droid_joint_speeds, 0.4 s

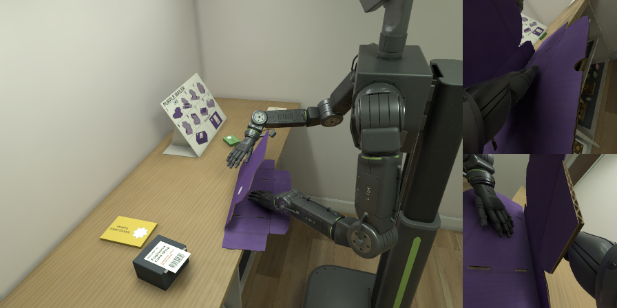R joints 23 25 -28 82 78 -64 -59, 501 -95 866, 0 28 -96, 33 91 27, 25, tips 47 87 62, 22 120 82, 4 129 86, -15 122 82, -34 103 71. L joints -10 19 -34 101 13 -29 -3, 381 38 767, 22 -17 -96, -76 59 -28, 25, tips 46 -87 63, 23 -120 82, 3 -129 85, -15 -121 83, -33 -103 71. Torso joints 815. Base. Camera 145 979 1629, 31 -79 -53, -94 -32 -7

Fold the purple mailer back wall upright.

[0.01, -0.01, 0.00, -0.02, 0.00, 0.00, -0.01, 0.69, -0.001, 0.001, 0.000, 0.000, 0.000, 0.000, 0.000, 0.000, 0.000, 0.000, 0.000, 0.000, 0.000, 0.000, 0.000, 0.00, 0.00, 0.00, 0.00, 0.00, 0.00, 0.00, 0.87, 0.000, 0.000, 0.000, 0.000, 0.000, 0.000, 0.000, 0.000, 0.000, 0.000, -0.003, -0.004, 0.000, 0.000, 0.000, 0.000, 0.000, 0.000, 0.000]
